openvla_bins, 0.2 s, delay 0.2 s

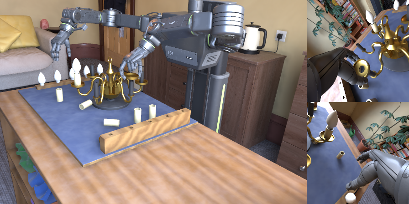R -423 -213 1283, -4 91 40, -45 34 -83, 73, tips 13 -4 104, 20 82 105, 5 82 105, -9 34 56, -18 33 50. L -87 -106 1086, -7 91 41, 91 -12 41, 51, tips 13 -6 105, 20 -70 105, 5 -70 105, -8 -35 47, -18 -35 43. Base. Camera 521, 4 -92 -40

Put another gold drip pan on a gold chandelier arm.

128 128 128 128 128 128 231 128 128 128 128 128 128 128 128 128 128 128 128 128 128 128 128 128 128 128 128 128 114 127 128 128 128 128 128 128 128 128 127 127 128 128 128 128 128 128 128
